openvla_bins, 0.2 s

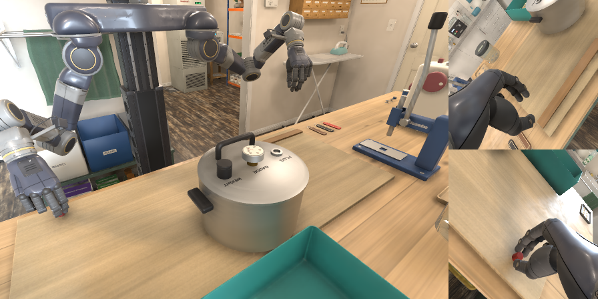R -403 141 577, -1 87 50, 76 33 -56, 10, tips 15 33 125, 24 58 126, 6 57 126, -10 40 66, -22 39 60. L 256 -239 899, -1 86 51, -16 -50 85, 31, tips 15 -24 124, 24 -70 126, 6 -70 126, -10 -40 66, -21 -39 60. Base. Camera 450, 0 -86 -50

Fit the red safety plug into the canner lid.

128 128 128 128 128 128 0 128 133 127 128 126 127 128 128 127 128 128 128 128 128 128 128 128 128 128 128 128 84 128 128 128 128 128 128 128 128 128 128 128 128 128 128 128 128 128 128
